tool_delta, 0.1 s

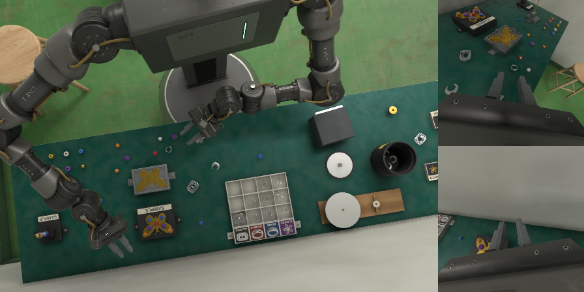R -299 1209 -205, 40 59 -70, -87 0 -50, 22. L -110 1277 167, -65 59 -47, -58 0 81, 30. Base. Camera 1354, 0 99 11, 100 0 0

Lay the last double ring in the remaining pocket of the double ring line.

R500500500 L497511517499501500500 B500500500
